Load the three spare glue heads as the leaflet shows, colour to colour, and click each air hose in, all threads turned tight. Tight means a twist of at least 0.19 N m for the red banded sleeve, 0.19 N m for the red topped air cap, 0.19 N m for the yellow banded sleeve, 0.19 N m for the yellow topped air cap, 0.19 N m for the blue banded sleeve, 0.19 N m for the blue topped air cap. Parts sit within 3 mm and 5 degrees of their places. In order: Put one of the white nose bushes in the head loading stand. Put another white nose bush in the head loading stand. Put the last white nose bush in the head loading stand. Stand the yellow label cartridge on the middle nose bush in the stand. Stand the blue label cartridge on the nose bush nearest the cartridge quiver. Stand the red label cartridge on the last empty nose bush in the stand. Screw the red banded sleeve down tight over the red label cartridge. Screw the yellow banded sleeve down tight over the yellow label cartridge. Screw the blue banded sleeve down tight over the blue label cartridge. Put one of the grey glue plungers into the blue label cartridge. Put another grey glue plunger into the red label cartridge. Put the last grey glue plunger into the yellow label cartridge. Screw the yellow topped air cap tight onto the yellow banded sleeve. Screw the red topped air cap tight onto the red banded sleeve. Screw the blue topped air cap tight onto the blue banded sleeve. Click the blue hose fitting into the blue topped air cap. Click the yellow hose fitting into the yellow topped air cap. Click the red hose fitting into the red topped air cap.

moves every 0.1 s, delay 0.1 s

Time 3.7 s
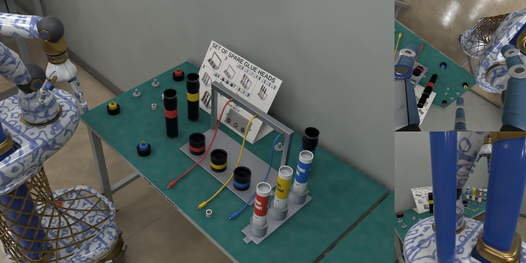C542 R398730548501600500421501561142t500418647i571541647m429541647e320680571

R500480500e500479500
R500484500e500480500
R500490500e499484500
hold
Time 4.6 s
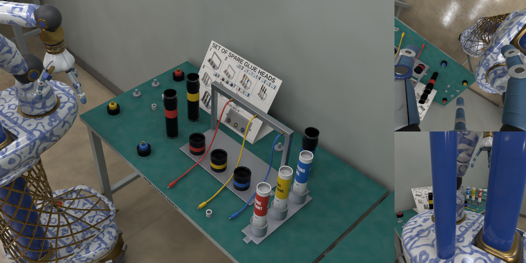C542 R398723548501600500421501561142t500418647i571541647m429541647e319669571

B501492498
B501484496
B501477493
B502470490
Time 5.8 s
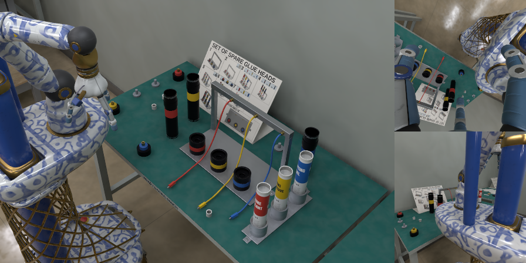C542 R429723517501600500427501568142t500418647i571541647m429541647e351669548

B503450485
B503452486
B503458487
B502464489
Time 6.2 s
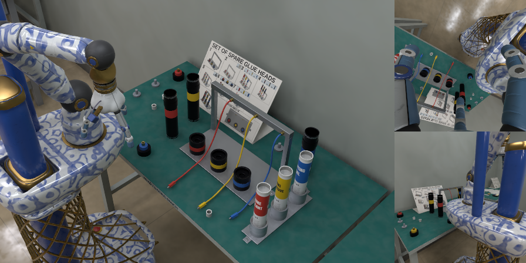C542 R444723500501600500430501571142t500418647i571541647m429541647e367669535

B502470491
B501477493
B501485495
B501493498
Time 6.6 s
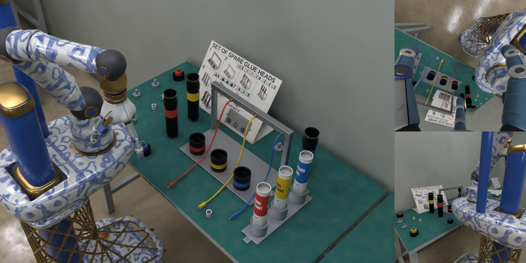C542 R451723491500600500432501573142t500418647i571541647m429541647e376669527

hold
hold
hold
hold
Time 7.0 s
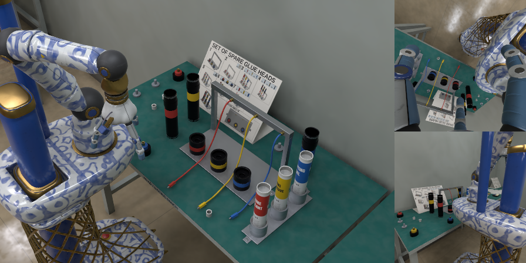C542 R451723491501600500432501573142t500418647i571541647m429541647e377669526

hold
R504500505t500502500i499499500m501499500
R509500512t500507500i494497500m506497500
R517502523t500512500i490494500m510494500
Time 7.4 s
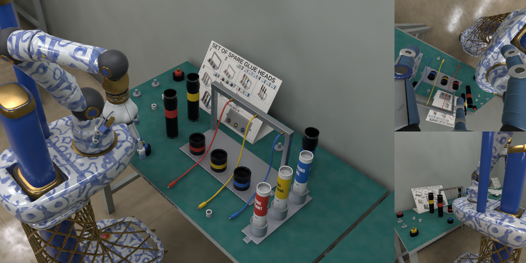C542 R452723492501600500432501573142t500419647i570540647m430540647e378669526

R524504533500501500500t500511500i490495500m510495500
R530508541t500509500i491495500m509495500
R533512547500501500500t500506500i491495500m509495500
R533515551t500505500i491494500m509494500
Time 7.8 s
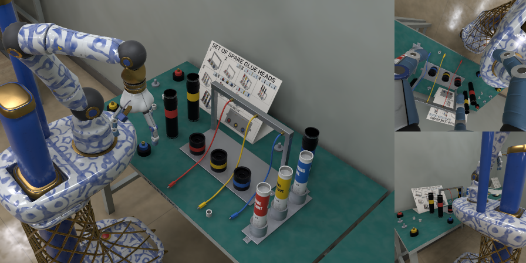C542 R463725507500600499433501574118t500433647i558534647m442534647e383666528

R531516552501501499500t500505500i491495500m509495500
R529517553501502499500t500506500i491495500m509495500
R526517554t500507500i490495500m509495500
R522517556501501499500t500508500i491494500m509494500
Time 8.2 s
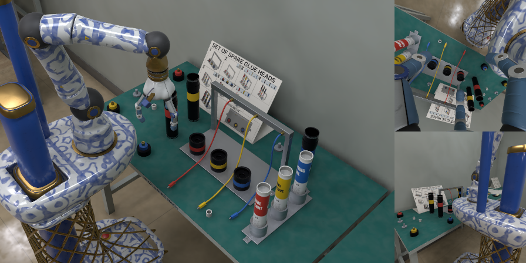C542 R475733530500600499434501575097t500440647i547527647m453527647e393662533

R516518557501501499500t500508500i490494500m510494500
R510519558501502499500t500508500i490494500m510494500
R504519559t500508500i489494500m511494500
R498519558501501500500t500509500i490494500m510494500
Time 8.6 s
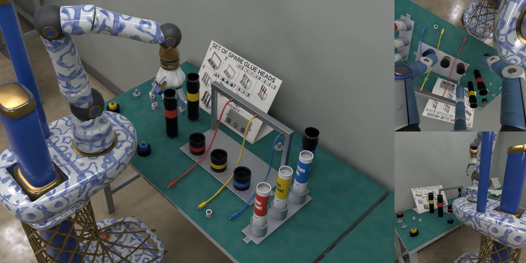C542 R481741555500600499436501576072t500450647i536521647m464521647e402659539

R493520558501502500500t500512499i495497499m505497499
R488520558t500512499i496498499m504498499
R485521557501502499500t500509500i499499500
R484522556t500507498i487493496m513493496
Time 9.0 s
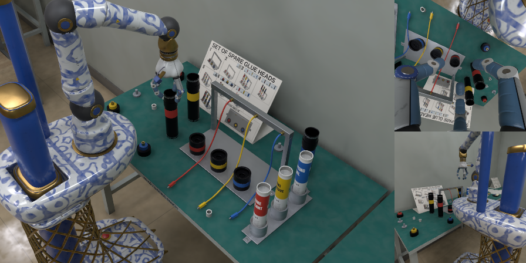C542 R477749580500600498437501578052t500463646i528516646m472516646e408658545

R483523555502501500500t500501500i499499500m501499500
R483524555502501500500t500502500i498499500m501499500
R484525555501502500500t500514497i488493495m512493495
R485527555501502500500t500500501i503502501m497502501
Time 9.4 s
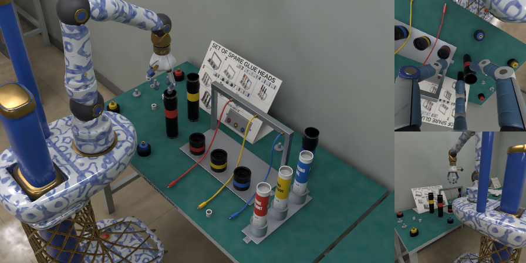C542 R469760603500600499439501579042t500467646i524514646m476514646e414658555

R486528555t500499501
R486529554502501500500
R486530554
R487532553501501500500
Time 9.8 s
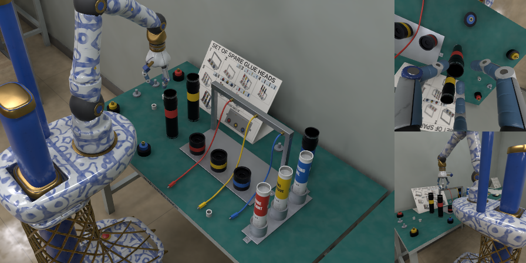C542 R462772626500600499441501580044t500469647i526515646m474515646e422661572

R488534552501502499500
R488536550
R489538548502501500500
R490541547
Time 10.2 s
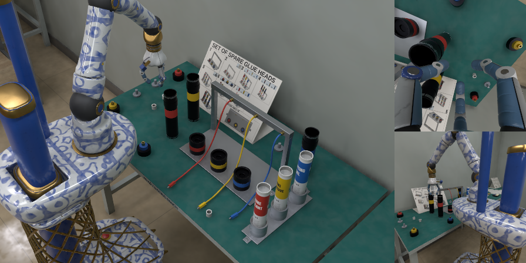C542 R456787648500600498442501582045t500469647i526515647m473515646e428669591

R491544544
R491548540501501499500
R493551536
R495553530502501499500
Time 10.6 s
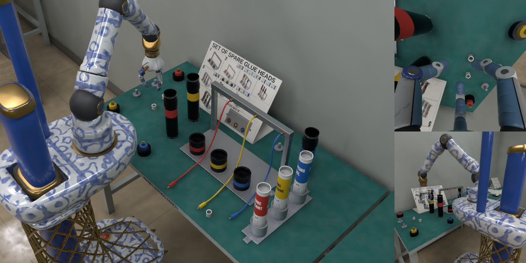C542 R451807666500600498443501582045t500469647i526515647m473515646e431684611

R496555525e501544532
R497552518
R498546512
R499533507
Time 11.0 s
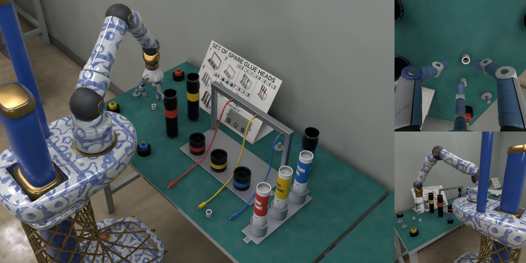C542 R449829675500600499444501583045t500469647i526515647m473515646e431703624

R500521503
R501510501501500500500
hold
hold
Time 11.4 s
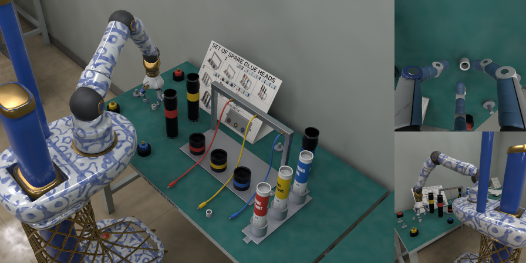C542 R449837676500600500444500583045t500469647i526515647m473515646e432711628

hold
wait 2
R498503501t500505500i496497500m504498500
R496506503
R495511504t500505500i496497500m504498500
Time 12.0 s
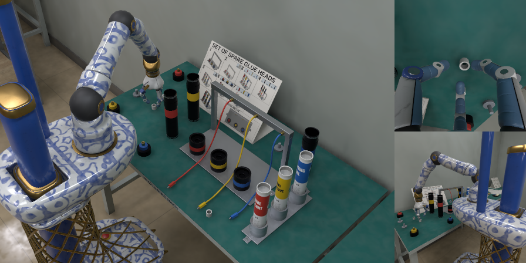C542 R448838677500600500444500583042t500471647i525514647m475515646e432711628

R495515504t500505500i496498500m504498500
R497514502t500505500i496498500m504498500
R499509501t500505500i496498500m504498500
R500505500t500505500i495498500m504497500
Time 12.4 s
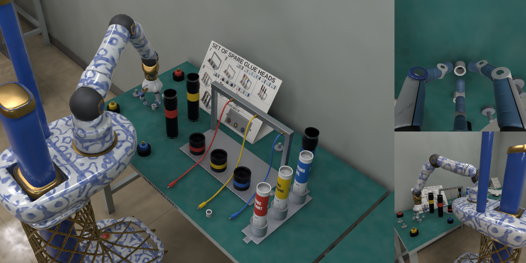C542 R447844678500600500444500583030t500478647i520512647m479512646e432716630

Rt500505500i496498500m504497500
Rt500505500i496497500m504497500
Rt500505500i496497500m504498500
Rt500505500i495497500m504498500
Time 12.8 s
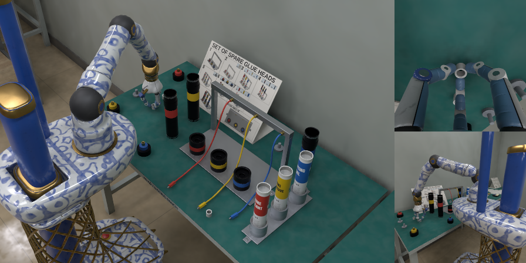C542 R447845678500600500444500583020t500483647i516509647m484509647e432717631

Rt500502499i497498499m503499499
R500499500t500506497i492495495m508495496
R500495499t500510495i487492492m512493493
R499490496t500511494i486492491m513492492
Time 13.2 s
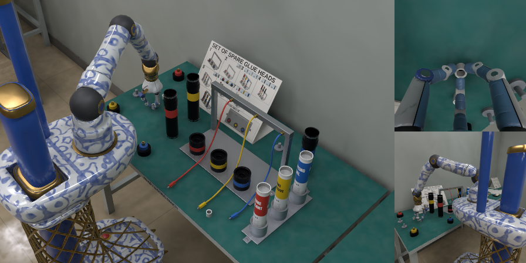C542 R447844678500600500444500583018t500484647i515509647m485509647e432717631

R499482488500501500500i487493493
R498474481
R498467470500502500500
R497463461499502500500i488492493
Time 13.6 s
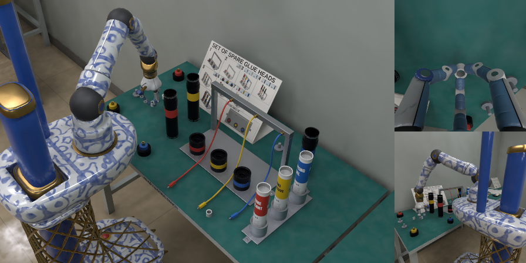C542 R446835672500600501445500583016t500485646i514508646m485508646e431708627

R497462454499503500500
R497463451499503500500
R498465450499503501500
R499466450499503501500
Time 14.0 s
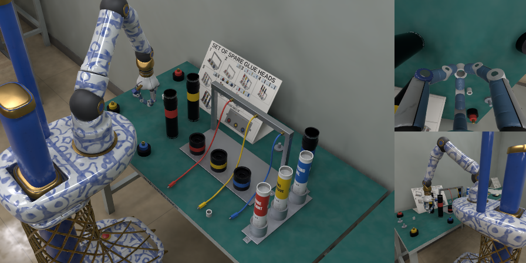C542 R446820653501600501449499586016t500485646i514508646m485508646e430689615

R500467449498504501500
R501469449498504500500
R505471447499504500500
R510475448499505501500
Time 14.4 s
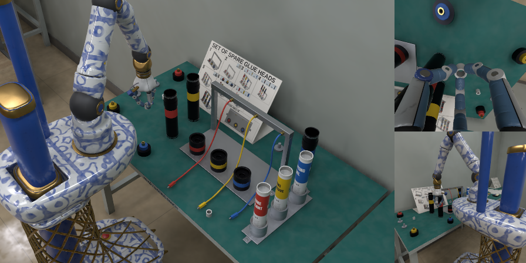C542 R446806631501600501453499588016t500485646i514508646m485508646e429673598

R518482451499506501500e499484466
R527491457499506500500
R537502466499506500500
R545513475499505500500
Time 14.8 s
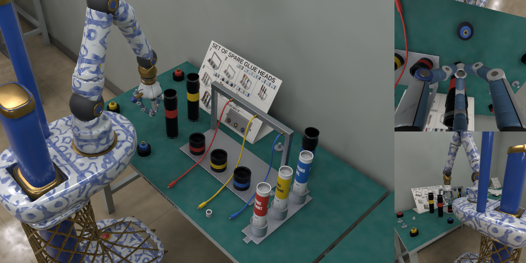C542 R456800612500600501461499592016t500485646i514508646m485508646e429665582

R550522485499505500500
R552527492499504500500
R552529498499503499500
R551530501500503499500
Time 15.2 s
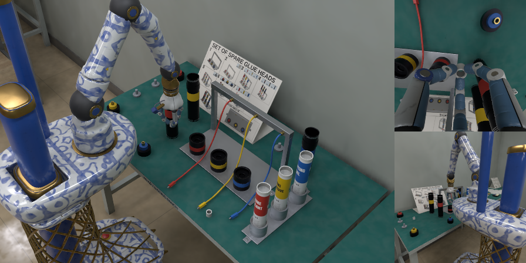C542 R478809606499600500467500594016t500485646i514508646m485508646e445672585

R545528502500503499500
R538524502500502499500
R527517503
R517510503
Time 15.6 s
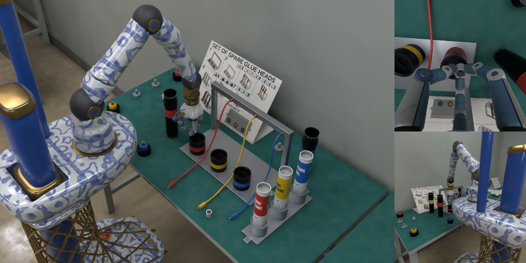C542 R496821607499600500471500596016t500485646i514508646m485508646e461685588

R508505501500501499500
hold
R500500500i488492493m513494493
hold
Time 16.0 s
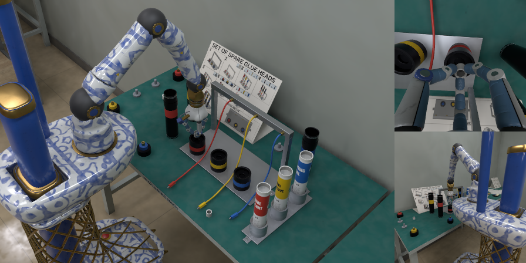C542 R499823608500600500471500596016t500485646i514508646m485508646e464688589

hold
R501501500
R502503500
R502504500
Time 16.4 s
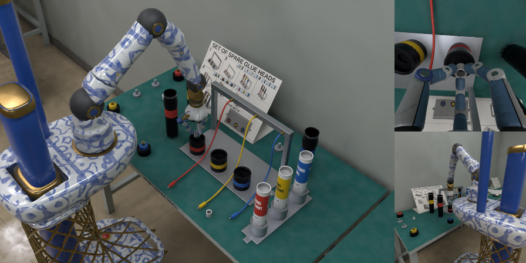C542 R499823608500600500471500596016t500485646i514508646m486508646e464688589

R501505500
R501505500
R500505500
R500506500
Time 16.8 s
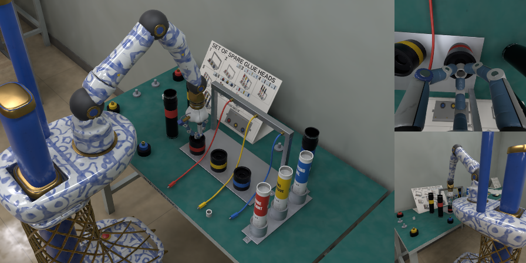C542 R499825608500600500471500596016t500485646i514508646m486508646e465690590

R500506500
R500505500
R500505499
R500506499
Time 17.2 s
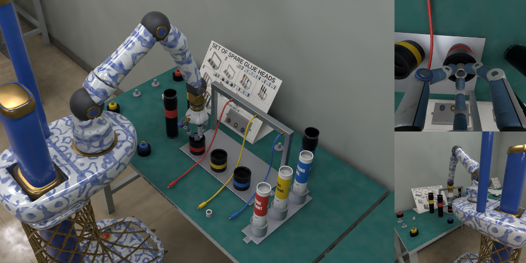C542 R499828608500600500471500596016t500485646i514508646m486509646e466692590

R500506500
R500505501
R500505500
R500505500m512493494
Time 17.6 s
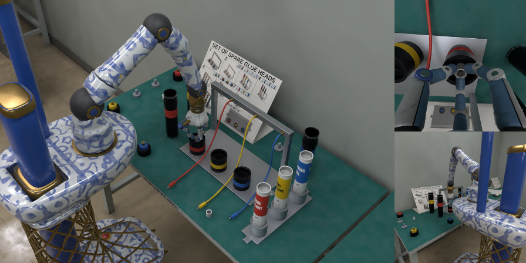C542 R500830608500600500471500596016t500485646i514508646m486508646e468694591

R500500500
hold
hold
hold
hold
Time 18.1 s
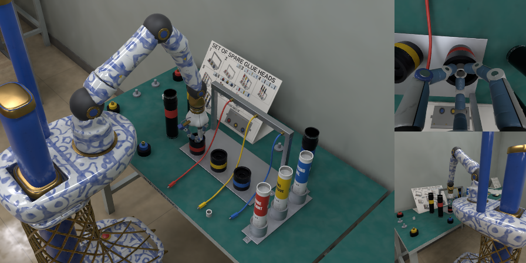C542 R500830608500600500471500596016t500485646i514508646m486508646e468694591

hold
Rm511493494
Rt500505498i494497497m505497498
Rt500499500i500500501m500501500
R500500500i501500500m499501500
Rt500499500i502501500m498501500
Rt500499500m498501500
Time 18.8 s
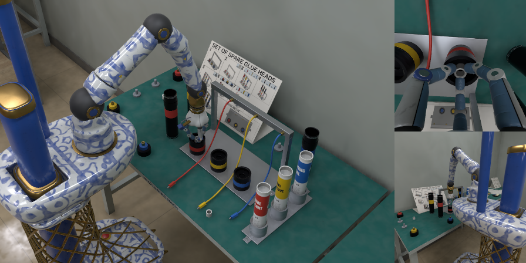C542 R500830608500600500471500596018t500483647i515508647m485508646e468694591

Rt500497499i504502500m497502500
Rt500494500i506504501m494504501
Rt500493500i507505501m493505501
Rt500492501i507506501m492506502
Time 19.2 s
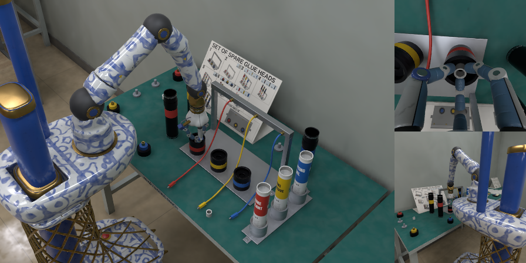C542 R500830608500600500471500596021t500481646i516508645m484509645e468694591

Ri508506502m491506503
R500497500t500491502i508507502m490507503
R500492500i509507503m489507503
R500490500t500494502i505503502m495504502
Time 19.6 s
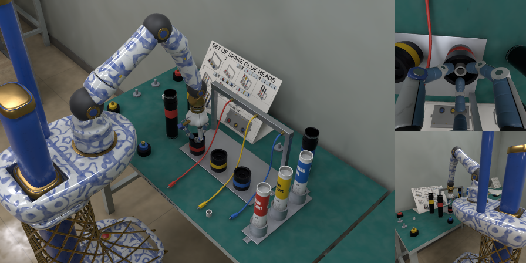C542 R499829608500600500471500596027t500478645i519511645m481511645e468693591

R500489499t500504499i494496498m506496498
R500491499t500511497i486491495m515491495
R500495500t500513495i484490493m517490493
Rt500498501i502501501m498501501
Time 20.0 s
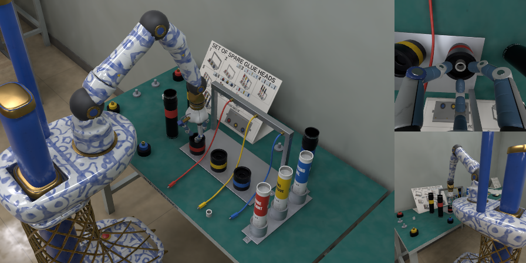C542 R499825608500600500471500596027t500478645i518511645m482511645e466690590

Rt500494503i508504504m493504504
hold
R500495501t500492501i509505502m491505502
R500489503t500492500i508505500m492505500
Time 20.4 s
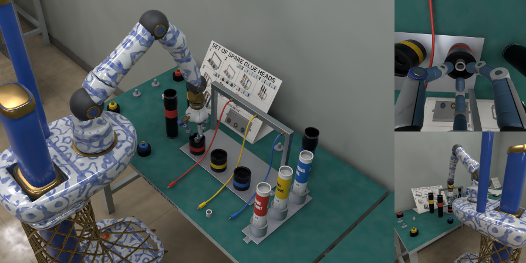C542 R499825608500600500471500596028t500477646i519511646m481511646e465690590

R500478507i506504500
R499466512
R497455518
R496448524
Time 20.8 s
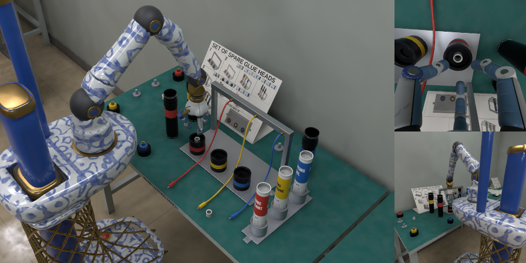C542 R499816611500600500471500596045t500469646i526515646m474515646e460685589

R493448529
R489449533
R484456538
R478464542500501501500
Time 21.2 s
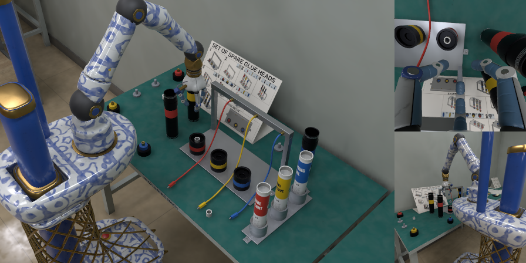C542 R496793623501600500471500596045t500469646i526515646m473516646e448675587

R473477545
R469489547500501500500
R466503548500501500500
R466515548500502500500
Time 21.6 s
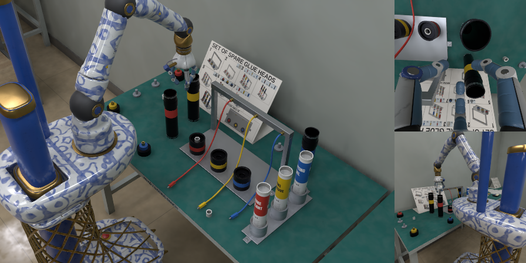C542 R484783641500600500473500596045t500469646i526515646m473516646e440673591

R470525546501502500500e493519533
R473533545501502500500e494524535
R476539543501502500500e497530536
R481542541501502500500e499534535
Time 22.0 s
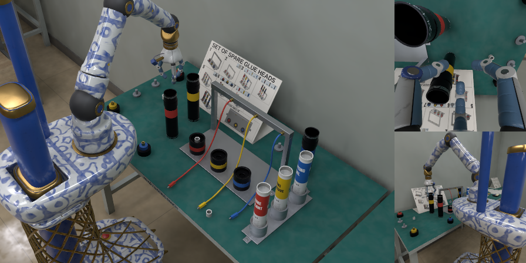C542 R470792661500600499475501597045t500469646i526515646m473516646e436681605

R484545540501502500500e499539535
R487547539501502500500
R489550539
R492550537502502500500
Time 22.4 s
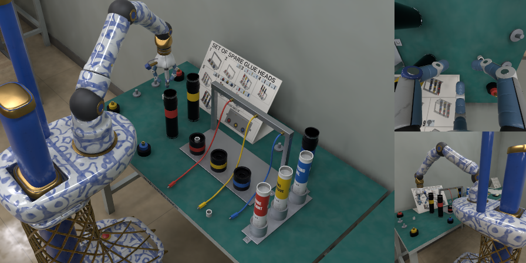C542 R462811678500600499478501598045t500469646i526515646m473516646e436698620

R494548534
R495542530502502499500
R497533522
R499523515
